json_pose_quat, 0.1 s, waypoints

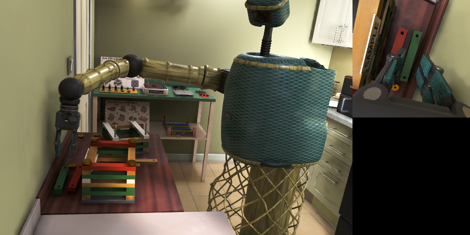R 915 30 139, 12 15 -98, 97 -21 8, 35. Base. Camera 990 1166 626, -40 -87 -29, -92 39 9
{"arm": {"position": [0.915, 0.030, 0.139], "rotation": [0.023, -0.771, -0.629, -0.094], "gripper": 0.035}, "base": [0.000, 0.000, 0.000]}

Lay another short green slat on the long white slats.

{"arm": {"position": [0.916, 0.031, 0.137], "rotation": [0.021, -0.771, -0.629, -0.096]}}
